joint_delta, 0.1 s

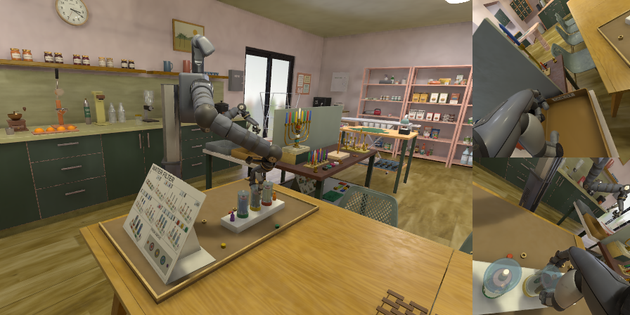R joints -3 76 -22 81 114 -79 -120, 316 -486 910, 0 0 -100, -24 97 0, 45, tips 15 16 124, 24 76 125, 6 76 125, -10 40 61, -21 39 56. L joints 4 32 12 117 51 -88 -21, 460 320 1018, 0 0 -100, -86 51 0, 28, tips 16 -17 107, 16 -77 108, 6 -44 74, -10 -40 66, -21 -39 59. Torso joints 838. Base. Camera 55 -1550 1361, 14 95 -27, 99 -14 3

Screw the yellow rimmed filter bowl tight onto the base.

R354596513544694713560486t502518497i499492499m500491498r500500497l500500499 L500500500499500500499499t500500500i500501500m500500500r500500499l500500500
